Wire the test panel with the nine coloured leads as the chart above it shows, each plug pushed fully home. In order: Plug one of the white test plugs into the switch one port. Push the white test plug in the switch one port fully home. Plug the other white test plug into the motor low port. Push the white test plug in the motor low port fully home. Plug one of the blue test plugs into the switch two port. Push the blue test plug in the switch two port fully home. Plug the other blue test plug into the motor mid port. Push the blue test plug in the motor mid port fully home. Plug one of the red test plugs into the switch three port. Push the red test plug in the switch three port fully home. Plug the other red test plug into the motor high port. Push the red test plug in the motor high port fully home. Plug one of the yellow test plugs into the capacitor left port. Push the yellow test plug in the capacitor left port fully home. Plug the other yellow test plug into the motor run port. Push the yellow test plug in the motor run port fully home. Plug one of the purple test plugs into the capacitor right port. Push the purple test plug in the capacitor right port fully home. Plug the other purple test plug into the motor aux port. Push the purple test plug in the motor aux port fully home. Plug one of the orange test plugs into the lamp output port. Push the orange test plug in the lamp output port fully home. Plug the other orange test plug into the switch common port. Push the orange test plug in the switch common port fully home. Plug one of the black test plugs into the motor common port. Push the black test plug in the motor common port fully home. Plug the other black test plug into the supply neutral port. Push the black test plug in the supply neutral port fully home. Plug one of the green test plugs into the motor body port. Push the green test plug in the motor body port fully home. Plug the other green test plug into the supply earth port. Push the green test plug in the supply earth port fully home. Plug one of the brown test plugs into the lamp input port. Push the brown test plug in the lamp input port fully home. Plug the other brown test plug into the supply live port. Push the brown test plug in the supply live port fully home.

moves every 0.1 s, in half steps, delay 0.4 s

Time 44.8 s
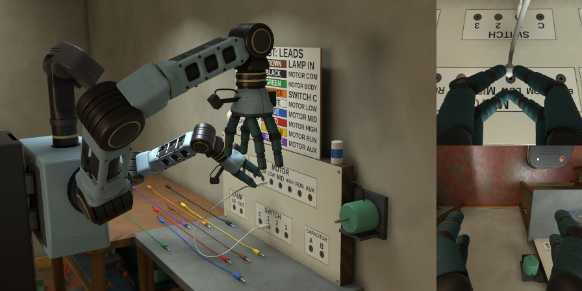C512 R516563522500600500454500589112t519434631i519566631m481566631r481434631e453536487 L526615669568565534456500590006t518511631i519489631m481495629r481506629e427609686

hold
hold
L495498504
hold
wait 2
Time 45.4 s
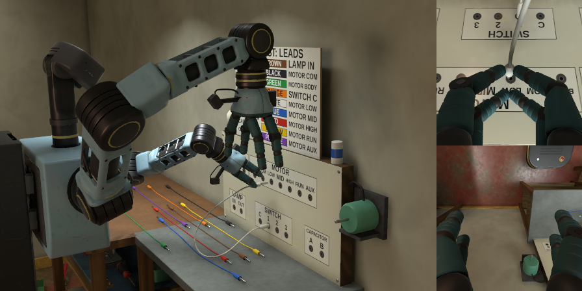C512 R516563522500600500454500589112t519434631i519566631m481566631r481434631e453536487 L526615669568565534456500590008t518512631i519488631m481494630r481507629e427609686

hold
L506498505499496502500
L513496510498492503500
L519496512
L519498512
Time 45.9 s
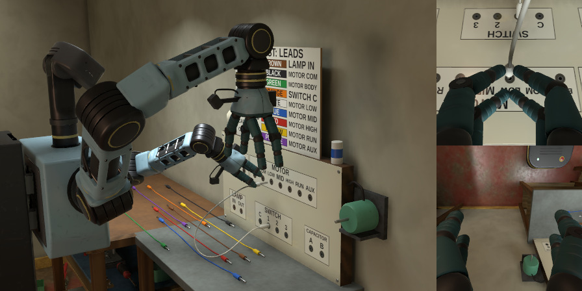C512 R516563522500600500454500589112t519434631i519566631m481566631r481434631e453536487 L526615670568565534455500590008t518512631i519488631m481494630r481507629e427609686

L519498512
L517498511
L511498508503500492500
L506500505507500488500t500497499i500505498m500501499r500499499
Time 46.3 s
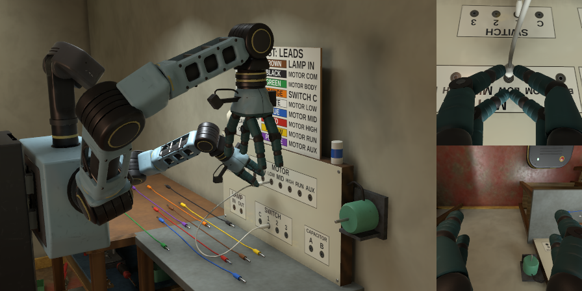C512 R516563522500600500454500589112t519434631i519566631m481566631r481434631e453536487 L528614671566566536453500588008t518512631i519488631m481494630r481507629e429608685

L500500503507500488500t500499500i500502500r500499500
L500500503t500501500i500499500m500499500r500501500
Lt500503500i500497500m500497500r500503500
Lt500506500i500494500m500495500r500506500
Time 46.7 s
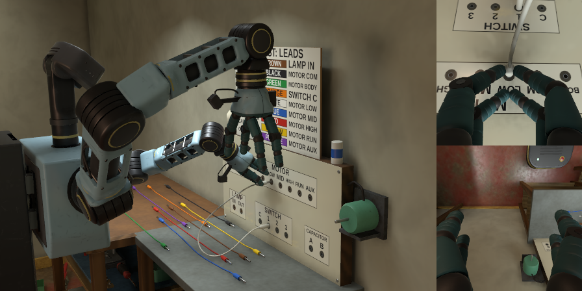C512 R516563522500600500454500589112t519434631i519566631m481566631r481434631e453536487 L531614673567565536452500588008t518512631i519488631m481494630r481507629e431607684

Lt500507500i500493500m500490501r500509501
Lt500504500i500495500m500491501r500508501
Lm500493501
Lr500503501
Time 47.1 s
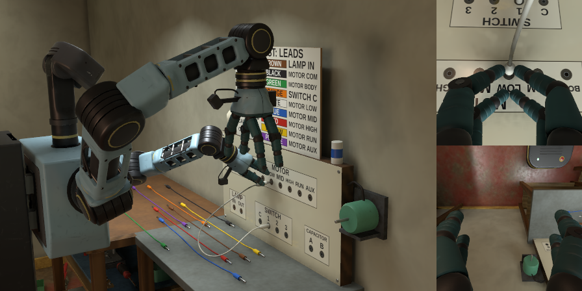C512 R516563522500600500454500589112t519434631i519566631m481566631r481434631e453536487 L532614673570561538452500588011t518514631i519486631m481492630r481509629e429608684

Lr500502501
hold
L493500500503500492500e491502508
L490502497508502483500
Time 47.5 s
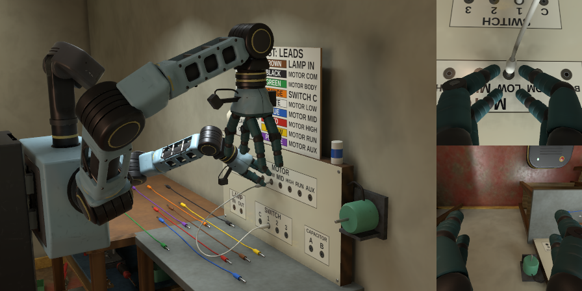C512 R516563522500600500454500589112t519434631i519566631m481566631r481434631e453536487 L532614673570561538452500588022t518519631i519481631m481482631r481518631e429608684

L485506496512502474500
L482510494515502471500
L480508493515502471500
L483504489515504474500
L488500493509502482500
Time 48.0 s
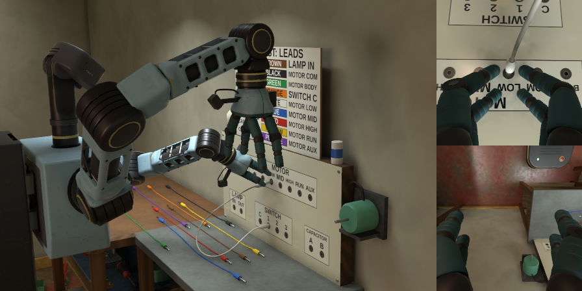C512 R516563522500600500454500589112t519434631i519566631m481566631r481434631e453536487 L531614673573556539453500588022t518519631i519481631m481482631r481519631e428609686

hold
hold
hold
hold
